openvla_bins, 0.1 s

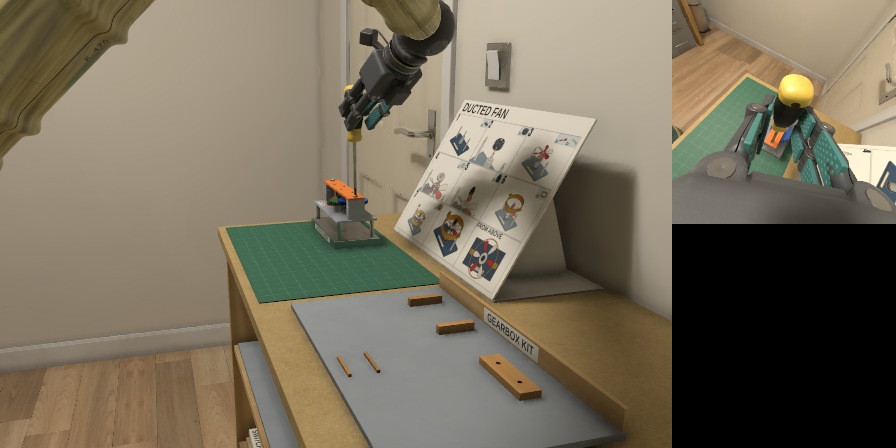R 43 -198 1173, -41 43 81, 86 -13 50, 32. Base. Camera 360, -1 -97 -25

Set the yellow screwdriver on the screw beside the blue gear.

127 128 128 129 140 131 45 128 128 128
